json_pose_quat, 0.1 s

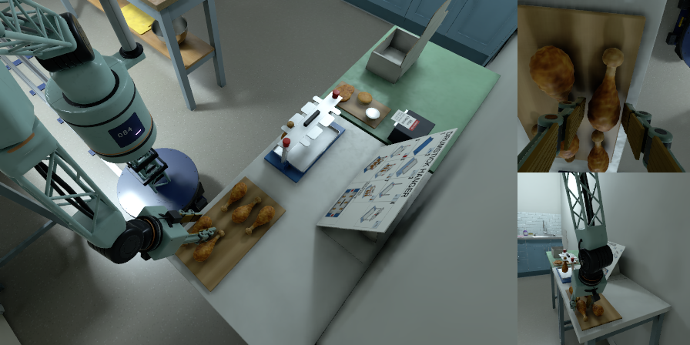R 644 -69 42, 3 52 -86, -100 6 0, 59. Base. Camera 982 -157 956, -32 35 -88, 74 67 -1
{"arm": {"position": [0.644, -0.069, 0.042], "rotation": [0.195, -0.659, 0.702, 0.185], "gripper": 0.059}, "base": [0.000, 0.000, 0.000]}

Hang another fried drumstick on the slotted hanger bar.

{"arm": {"position": [0.644, -0.069, 0.040], "rotation": [0.195, -0.660, 0.702, 0.183]}}
